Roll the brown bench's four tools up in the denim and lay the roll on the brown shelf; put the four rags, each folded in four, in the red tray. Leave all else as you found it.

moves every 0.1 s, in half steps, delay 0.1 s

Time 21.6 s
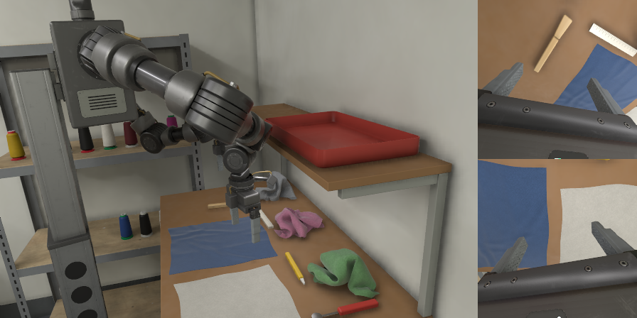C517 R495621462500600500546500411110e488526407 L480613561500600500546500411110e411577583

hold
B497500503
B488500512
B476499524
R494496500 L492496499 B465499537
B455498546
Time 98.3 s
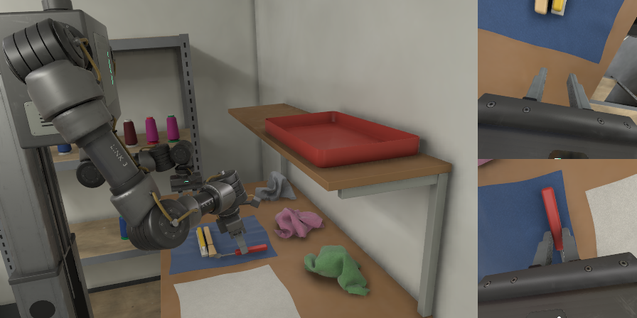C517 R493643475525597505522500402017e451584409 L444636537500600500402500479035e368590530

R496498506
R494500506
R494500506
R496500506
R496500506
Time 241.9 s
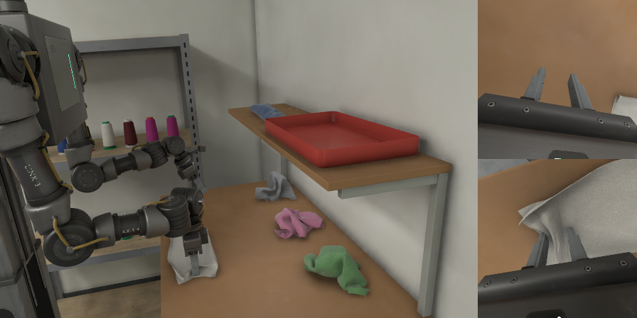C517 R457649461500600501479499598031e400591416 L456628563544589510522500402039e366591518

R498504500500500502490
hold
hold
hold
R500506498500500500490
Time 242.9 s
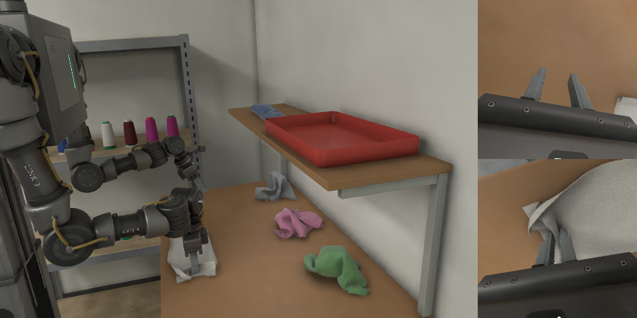C517 R457649461500600501479499598008e400591416 L456628563544589510522500402039e366591518

R498504500
hold
hold
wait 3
R500506498500500502511
R500504494
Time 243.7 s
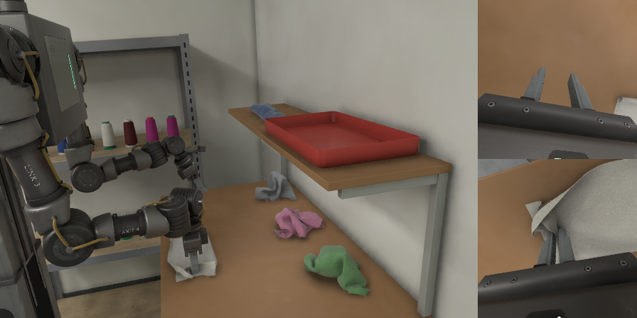C517 R457649461500600501479499598007e400591416 L456628563544589510522500402039e366591518

R501504490500500500523
R501502486
R503502484500500500512
R503502486
R503502488500500500511
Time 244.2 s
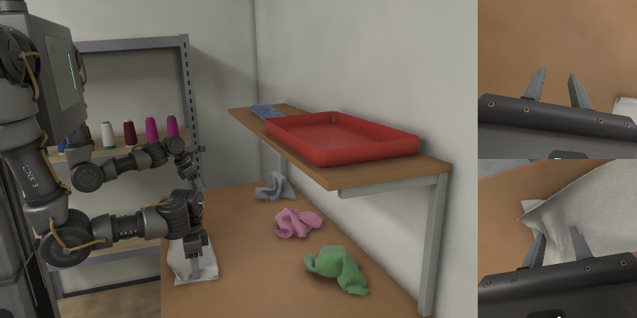C517 R458649459500600501478499598041e399591415 L456628563544589510522500402039e366591518

R503502486
R503502484500500500512
R503502486
R503504488
R503504492
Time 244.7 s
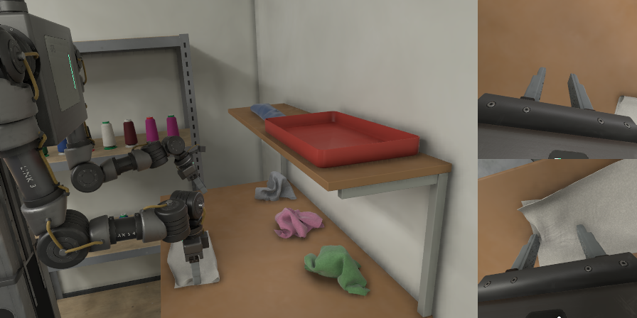C517 R458649456500600501478499598064e398591415 L456628563544589510522500402039e366591518

R500504494
hold
hold
R500496500500500500496
R500478502498502502500
R499462510
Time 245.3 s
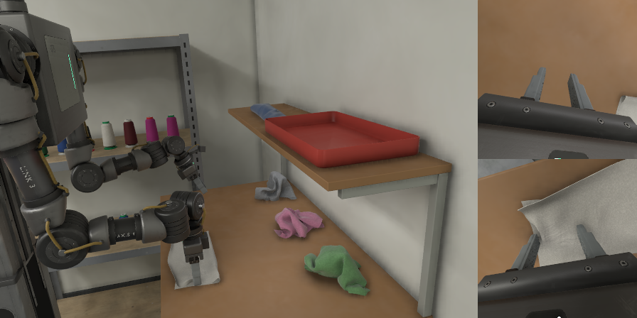C517 R458649455500600501478499598062e398591415 L456628563544589510522500402039e366591518

R491468535
R483482563
R480494583
R481502589
R487516571
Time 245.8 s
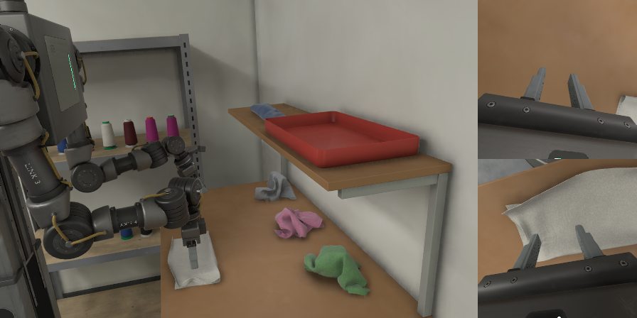C517 R456642466500600500479500598060e398590423 L456628563544589510522500402039e366591518

R491526543
R495520518
R498508504
hold
hold
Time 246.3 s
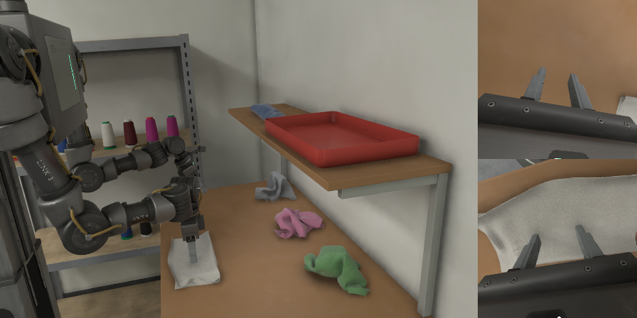C517 R453646477500600499479500598060e404589423 L456628563544589510522500402039e366591518

hold
R500502500
R500504500
R500506500
R502508500
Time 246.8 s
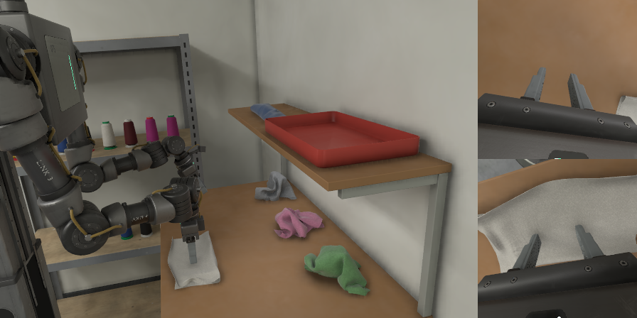C517 R453647477500600500479500598060e404589423 L456628563544589510522500402039e366591518

R502510500
R500510500
R500506500
R500500500
hold
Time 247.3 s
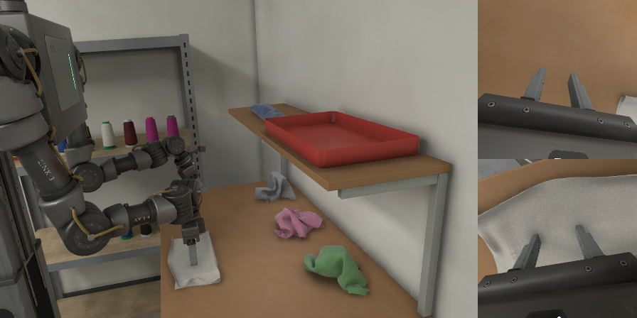C517 R454649477500600500479500598060e406589422 L456628563544589510522500402039e366591518

hold
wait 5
R500504500
hold
R500504500500500500488
hold
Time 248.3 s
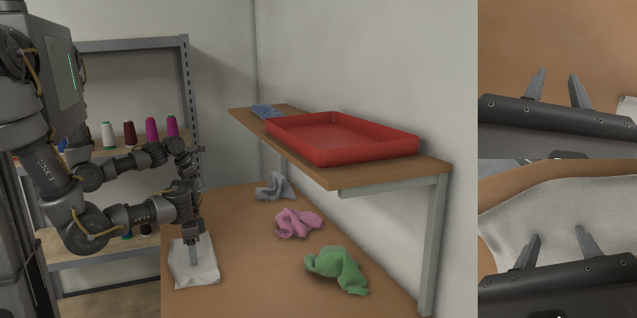C517 R454649477500600500479500598060e406589422 L456628563544589510522500402039e366591518

hold
hold
R498504498500500502490
R500506498500500502490
R500506500500500500497
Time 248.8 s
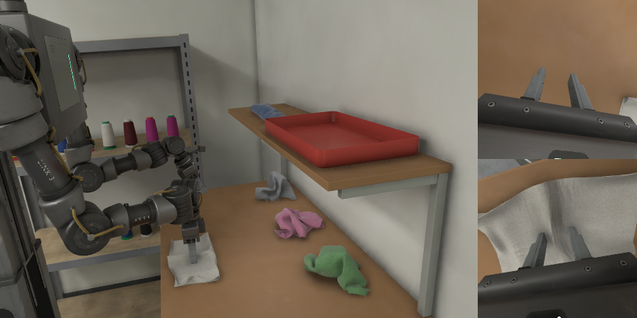C517 R454649477499600500479500598038e406589422 L456628563544589510522500402039e366591518

R498504500
R498504500500500500488
hold
hold
R500506498
R500506498500500500490
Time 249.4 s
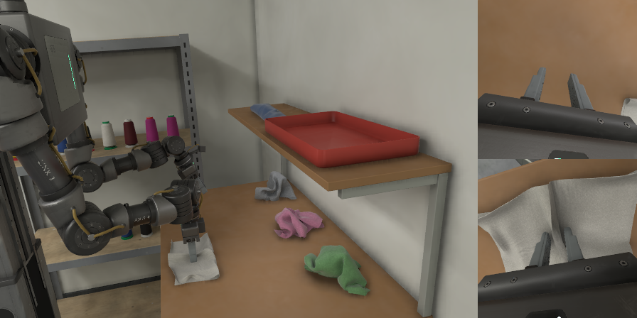C517 R454649477500600500479500598024e406589422 L456628563544589510522500402039e366591518

R500504498500500502490
R498504500500500502496
hold
R498506500
hold
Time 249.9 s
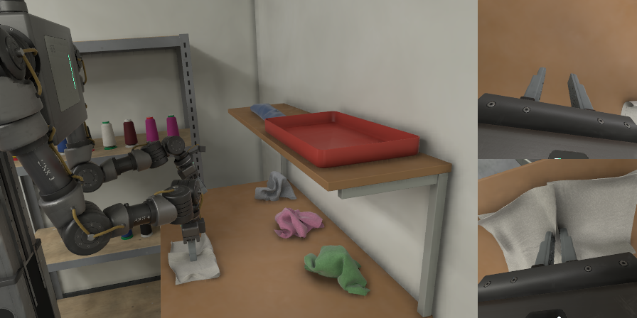C517 R454649477499600500479500598012e406589422 L456628563544589510522500402039e366591518

R498504500500500500488
hold
R500506500
hold
hold
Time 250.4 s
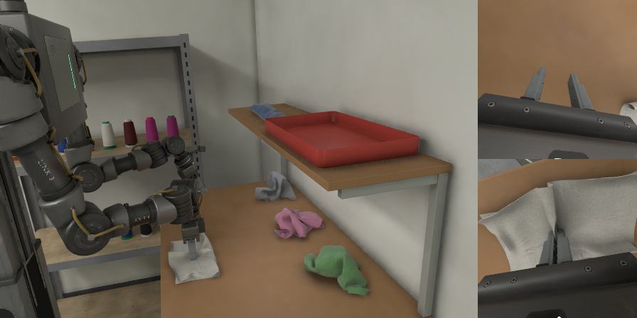C517 R454649477500600500479500598003e406589422 L456628563544589510522500402039e366591518

R500504500
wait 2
R500500500
hold
Re490502495
hold
Re489504491
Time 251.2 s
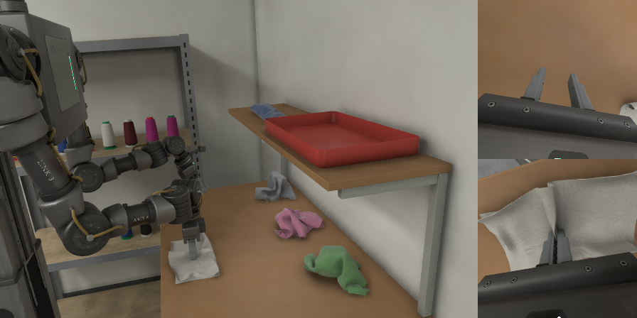C517 R454649477499600500479500598003e405589422 L456628563544589510522500402039e366591518

R500498500
R498494500
R498486500
R498478500
R500472502
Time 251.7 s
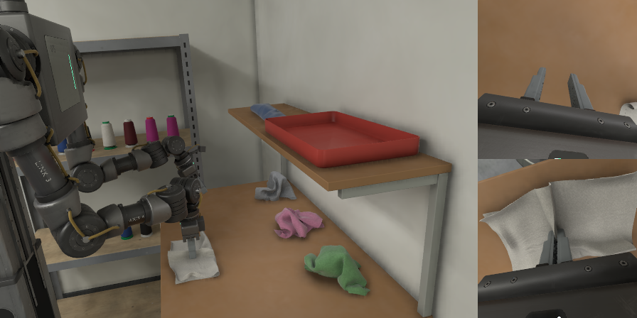C517 R453647477499600500479500598003e403589421 L456628563544589510522500402039e366591518

R500472500
R500478500
R500484500
R500490500
hold
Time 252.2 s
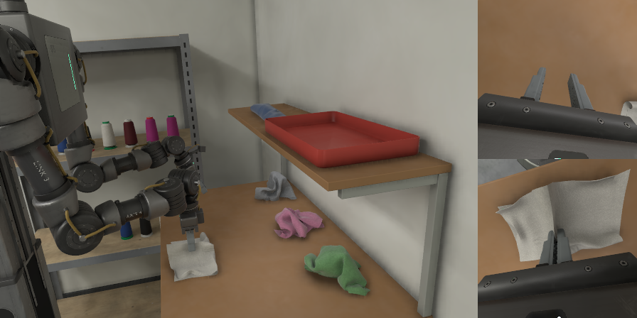C517 R453641477499600500479500598003e400589424 L456628563544589510522500402039e366591518

hold
hold
R500494500
R500484498500500498500
R502476498500500496500e492502493
R502470498500500494500
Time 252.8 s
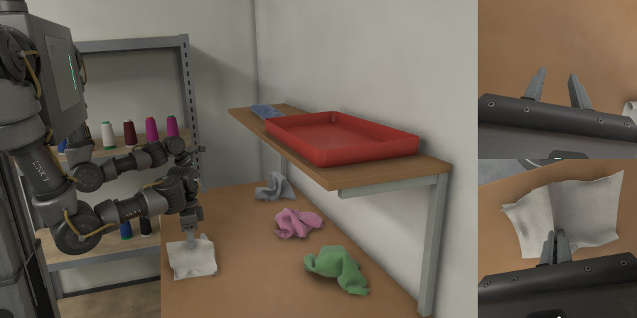C517 R453639477500600500479500598003e399589424 L456628563544589510522500402039e366591518

R502466498500500494500
R502468498500500496500
R502474498502500496500
R502482500
hold
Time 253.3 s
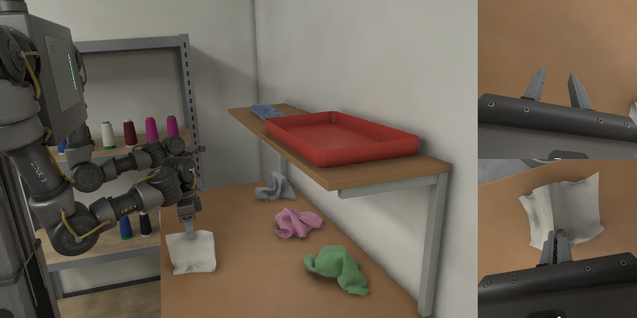C517 R454631476505600501479500598003e398589424 L456628563544589510522500402039e366591518

R500498500
hold
hold
R504480496501504492500
R511458493503508484500
R517440487506512478500e509504467
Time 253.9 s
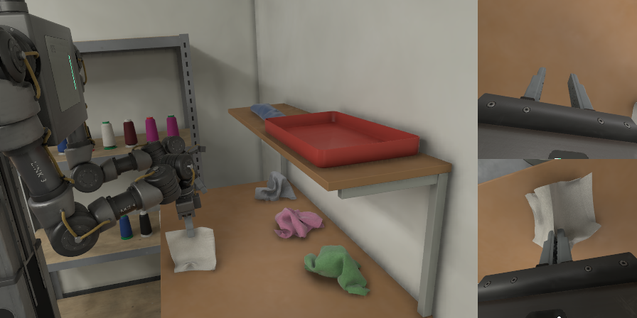C517 R455629476507600501480500598003e397590424 L456628563544589510522500402039e366591518

R521434484508518477500
R525440482510522479500
R526450478509524483500
R526460476509526487500
R524466474511528489500
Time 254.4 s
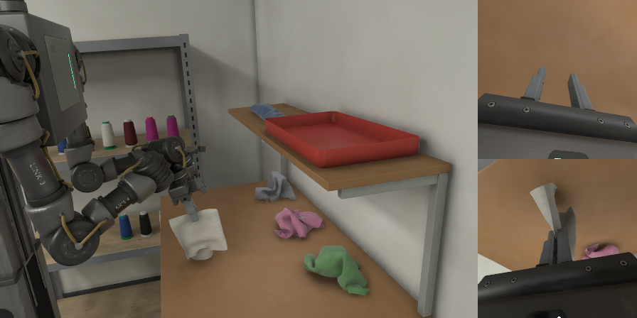C517 R461613471527596506498495600003e400590415 L456628563544589510522500402039e366591518

R524470472513528491500
R524474470513530491500
R527476468513532493500
R529478466515532493500
R529480466514534495500
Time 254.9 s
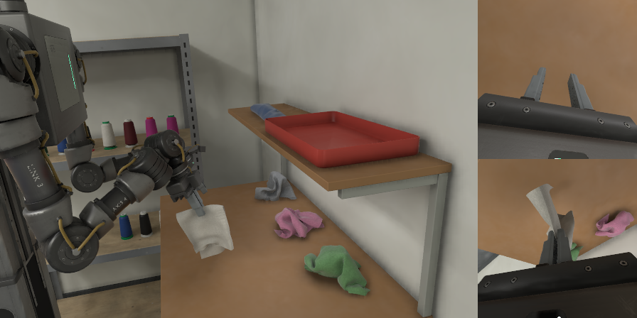C517 R467605463536593508524483595003e403591409 L456628563544589510522500402039e366591518

R527478466514534495500
R529476466516534495500
R529476464517532493500
R529474466517530493500
R529470466517530491500
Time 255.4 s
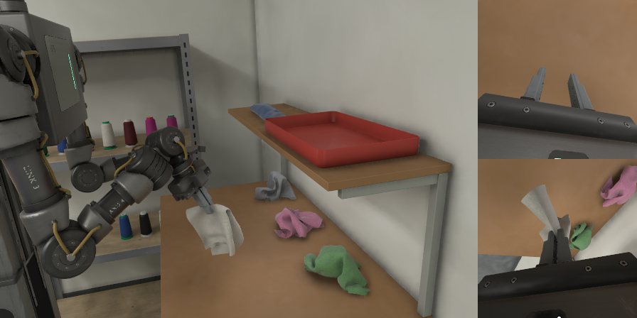C517 R475599454543590509549468581003e404591404 L456628563544589510522500402039e366591518

R529468466517528491500
R531464464517528491500
R533462466519528491500
R533460466519528491500
R535460465521528490500
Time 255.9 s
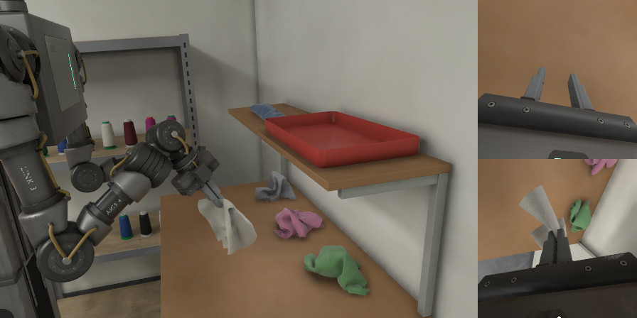C517 R483590445552585511565452559003e405590401 L456628563544589510522500402039e366591518

R535458465521526490500
R535458465521526490500
R535456465521526490500
R535456465521524490500
R535454465523522492500
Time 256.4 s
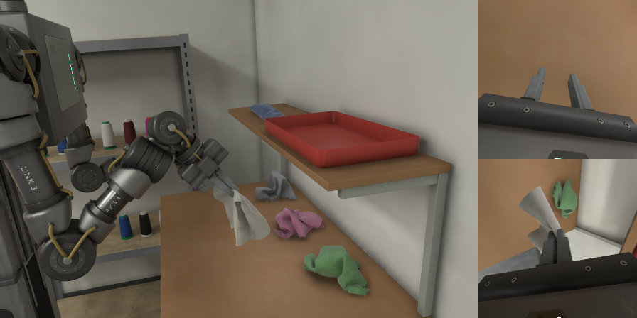C517 R492579436562577513571437532003e407590402 L456628563544589510522500402039e366591518

R528462470519520493500
R520474479512514495500
R511486489506508496500
R504494496502502498500
hold
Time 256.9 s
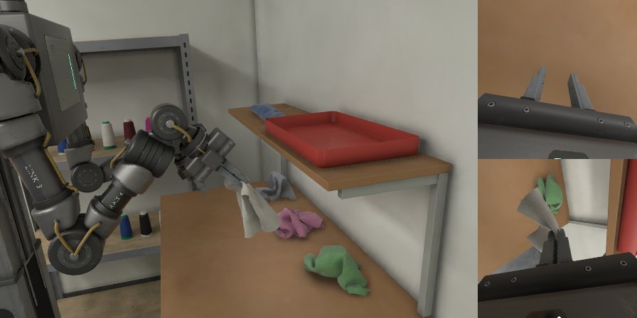C517 R497572431567573515571431516003e410589406 L456628563544589510522500402039e366591518

hold
hold
hold
hold
hold
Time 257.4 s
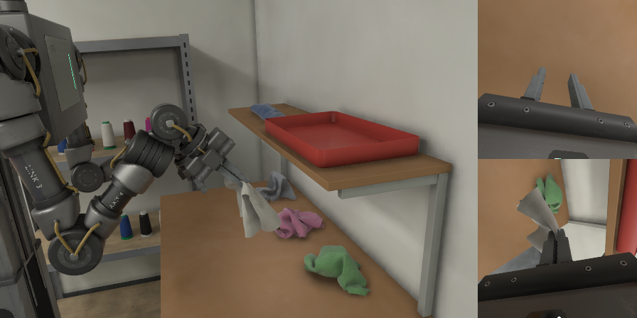C517 R497572431568572515571431516003e410589406 L456628563544589510522500402039e366591518

hold
hold
R504478498502500494500
R510452497503500488500
R518426495503500482500
R523412494504502478500
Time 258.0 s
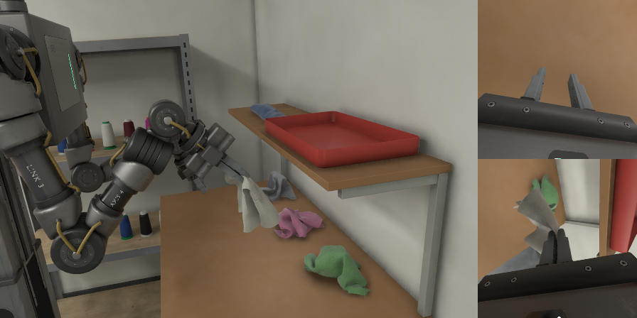C517 R498567430570569516568428515003e412589407 L456628563544589510522500402039e366591518

R525404494506502478500
R526404496506500478500
R526402500504500480500
R526400504503500482500
R528394506503500484500e586452527
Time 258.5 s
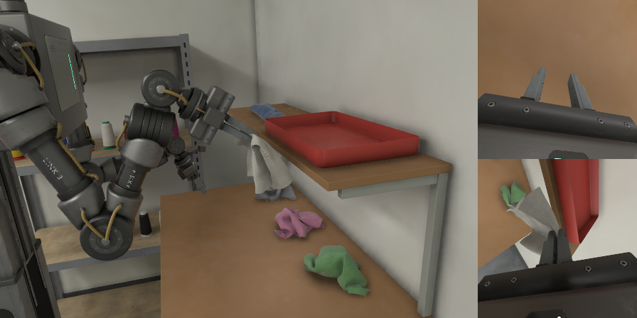C517 R505543429582555518553416512003e428583409 L456628563544589510522500402039e366591518

R530390506503500486500
R532392506503500486500
R533406509503500488500
R539426509
R547450510
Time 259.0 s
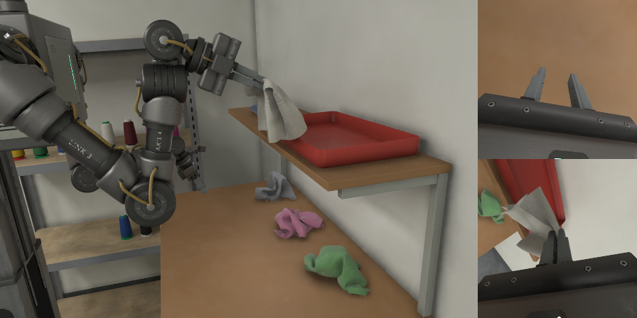C517 R513516431588544519543410509003e450568415 L456628563544589510522500402039e366591518

R565466513500500504500
R581476518497500508500
R595484521497500514500
R600492524497500516500
R599496522497500516500
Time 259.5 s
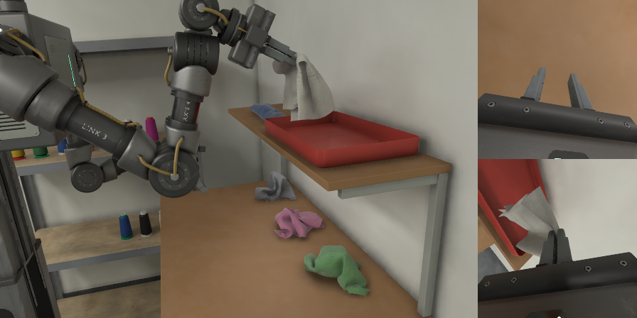C517 R531507435585549518548413511003e462555419 L456628563544589510522500402039e366591518

R593504519497500516500
R587514513497500516500
R586526509497500516500
R584540502497500516500
R582548498497500516500
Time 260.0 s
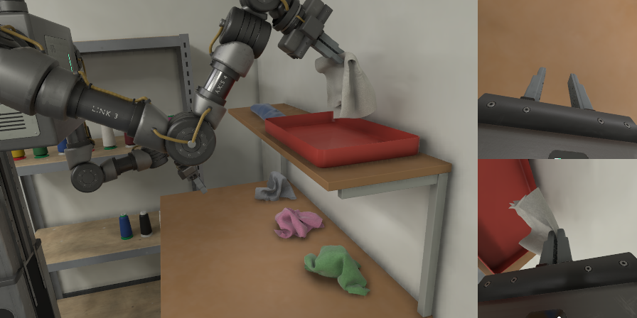C517 R555510439577562517561422513003e471540422 L456628563544589510522500402039e366591518

R566544497497500514500
R544534497497502510500
R520520498500502506500
R506508498500500502500
hold
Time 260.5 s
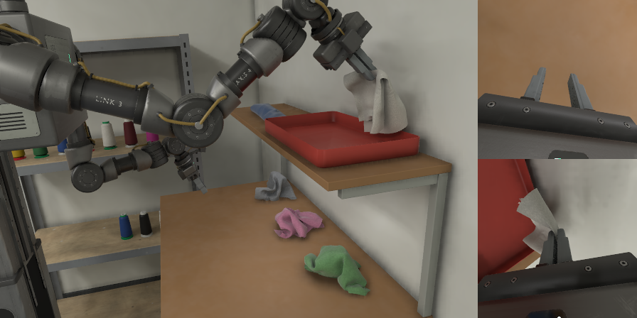C517 R570519439569571515569429515003e475532421 L457628563544589510522500402039e366591518

hold
hold
hold
hold
hold
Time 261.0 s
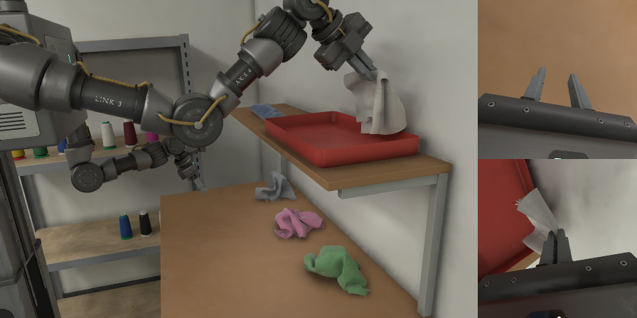C517 R570519439569570515569429515003e475532421 L456628563544589510522500402039e366591518

hold
hold
hold
hold
hold
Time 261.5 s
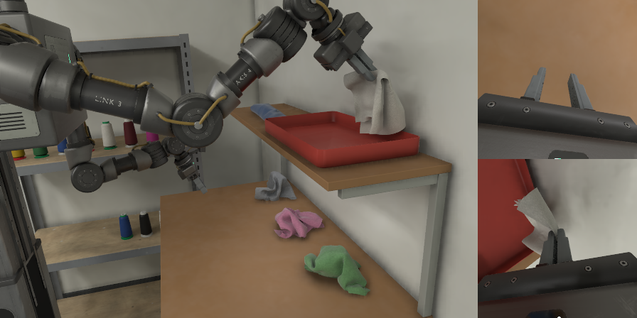C517 R570519439569570515569429515003e475532421 L456628563544589510522500402039e366591518

hold
hold
hold
hold
hold
R500516500500500502500
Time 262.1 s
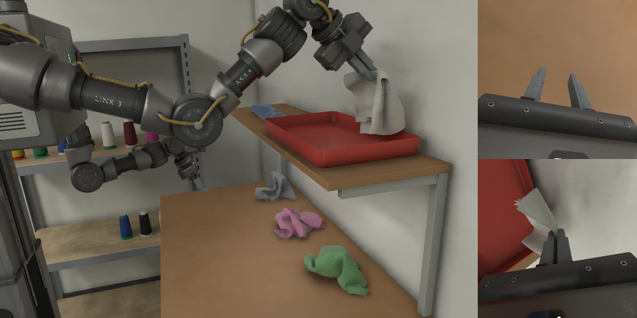C517 R570519439569570515569429515003e475532421 L456628563544589510522500402039e366591518

R498532500
R496544498500500504500
R490544497500500506500
R470534498500500506500
R450524496500500506500
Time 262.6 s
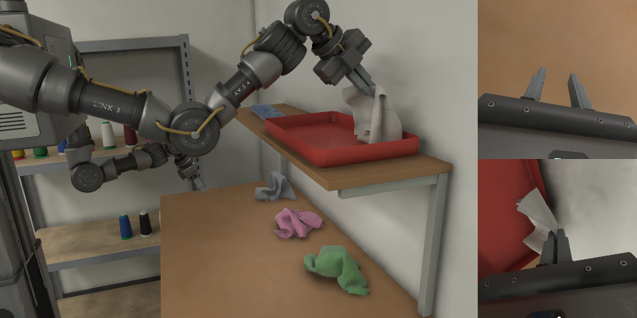C517 R569528439567573515571431515003e473536421 L456628563544589510522500402039e366591518

R438520495497500508500
R436520495497500508500
R438524497497500510500
R446528498497500512500
R454536498497500516500
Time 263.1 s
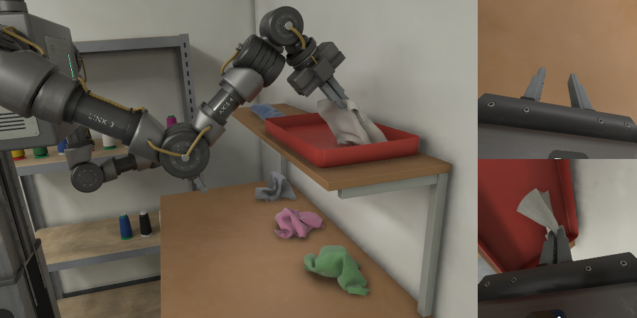C517 R553534438563577514575436516003e467547421 L456628563544589510522500402039e366591518

R460542499496500520500
R470538500497500518500
R482530501497500514500
R492518499
hold
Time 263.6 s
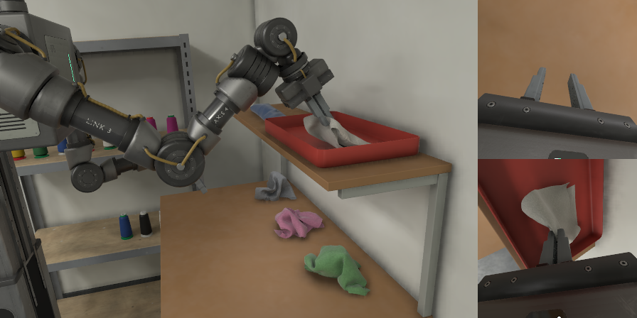C517 R546542438552584512583446517003e464552421 L456628563544589510522500402039e366591518

R498500500
hold
hold
hold
R500502500
R498506500498500504500
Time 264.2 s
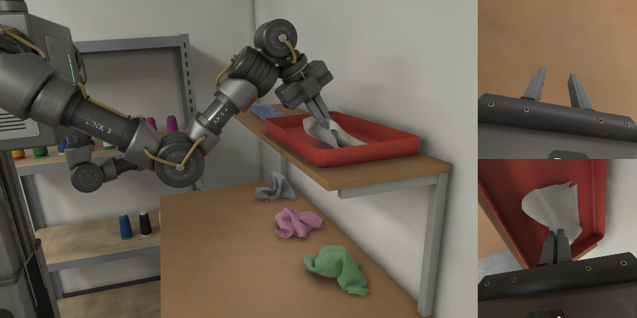C517 R545543438552585511583447518003e464552421 L456628563544589510522500402039e366591518

R494510500
R494510500500500504500
R494512502500498504500
R494512502498498504500
R494512500498500504500
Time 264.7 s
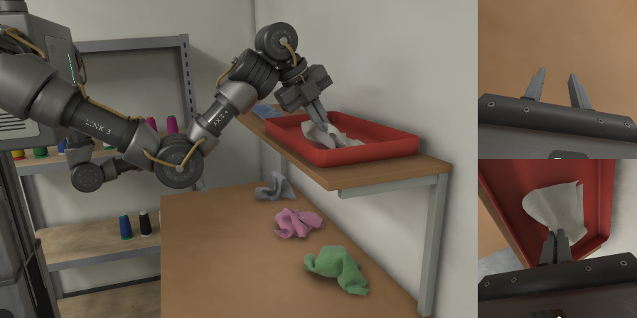C517 R544546438549587511585450519003e463553421 L456628563544589510522500402039e366591518

R494512500500500504500
R494512500500500506500
R496512500
R496512500500500504500
R496512500
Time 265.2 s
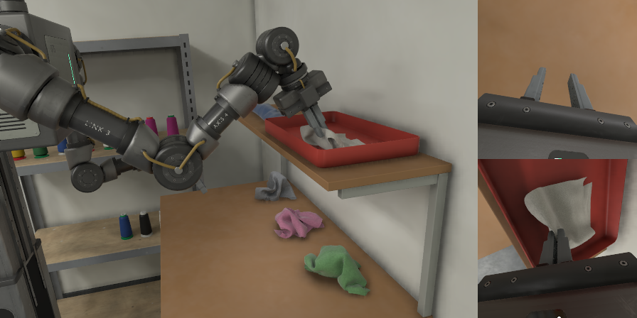C517 R543548438546588510586453519003e463554421 L456628563544589510522500402039e366591518

R496512500500500502500
R496512500498500504500
R496512500
R498510500
R500508500500500502500
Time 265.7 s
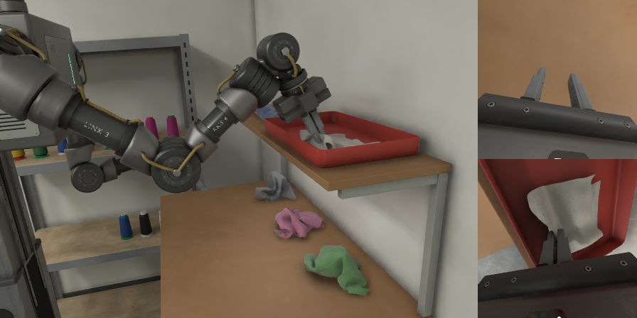C517 R542552438543590509587456520003e462555421 L456628563544589510522500402039e366591518

hold
hold
R498500500
hold
R498500498500500500510
R496498498500502500509
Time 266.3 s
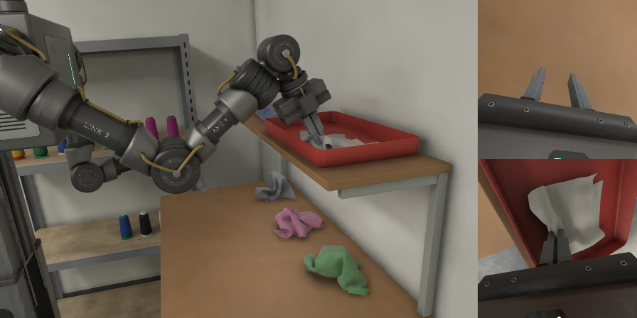C517 R542553438543590509588456520003e461555421 L456628563544589510522500402039e366591518

R492494495500502500513
R484486495
R480480494502500496500e497508492
R478478496503500490500
R482478497503500484500
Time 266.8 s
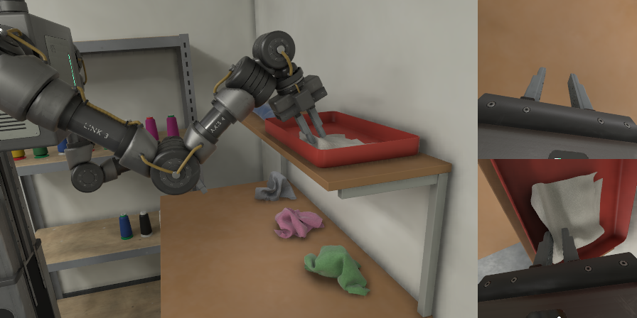C517 R539550437544589509587455519016e461556420 L456628563544589510522500402039e366591518

R484476497503500482500
R484474497503500484500
R486474497503500484500
R488472497503500484500
R488474497503500484500
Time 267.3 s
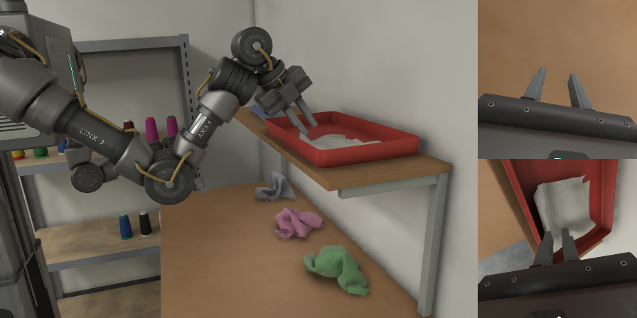C517 R535544436556582512580442517016e458561418 L456628563544589510522500402039e366591518

R488472497503500486503
R488470497503500486500
R490470497503500488506
R490470499503500488500
R492474499503498490500
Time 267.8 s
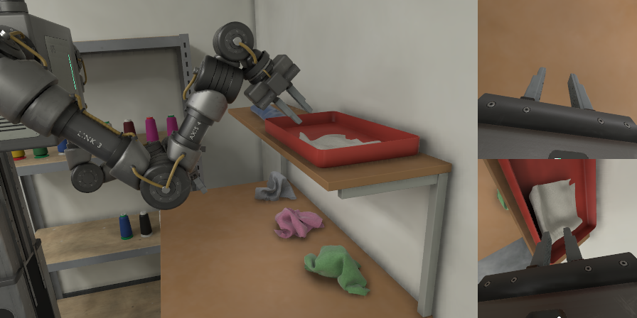C517 R532536435566573514572432515022e456562418 L456628563544589510522500402039e366591518

R494480500502498494500
R498488500500500496500
R500494500
R500498498500500500503
hold
